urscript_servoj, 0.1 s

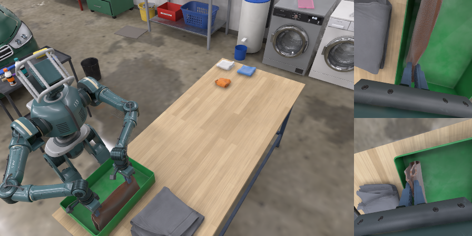R joints 84 45 -85 88 -98 86 -48, 538 -248 159, 10 0 -99, -99 -1 -10, 7. L joints 88 5 -92 67 84 -85 -27, 536 -25 157, 9 -1 -100, -100 -1 -9, 8. Torso joints 414. Base. Camera 1247 -454 1350, -45 56 -69, 80 60 -4
servoj([1.4641, 0.7905, -1.4862, 1.5292, -1.7123, 1.4967, -0.8425]) # right
rq_move(240) # right
servoj([1.5342, 0.0814, -1.5980, 1.1706, 1.4719, -1.4751, -0.4678]) # left
rq_move(236) # left
set_torso([0.414])
set_base([0.000, 0.000, 0.0000])

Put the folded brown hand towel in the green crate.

servoj([1.4432, 0.8227, -1.4934, 1.5909, -1.7395, 1.4666, -0.8099]) # right
rq_move(245) # right
servoj([1.5220, 0.0997, -1.6147, 1.2363, 1.4413, -1.4586, -0.4164]) # left
rq_move(242) # left
